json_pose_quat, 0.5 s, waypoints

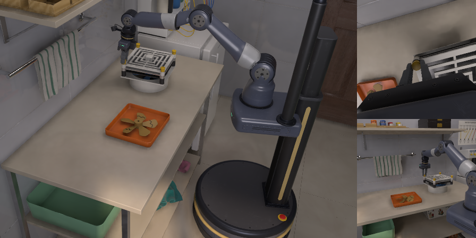R 723 -130 165, 14 -3 -99, -20 -98 0, 22. Base. Camera 402 1614 1087, 1 -81 -58, -100 -6 7
{"arm": {"position": [0.723, -0.130, 0.165], "rotation": [0.006, 0.992, -0.100, 0.073], "gripper": 0.022}, "base": [0.000, 0.000, 0.000]}

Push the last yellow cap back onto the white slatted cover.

{"arm": {"position": [0.724, -0.130, 0.168], "rotation": [0.001, 0.993, -0.101, 0.064], "gripper": 0.040}}
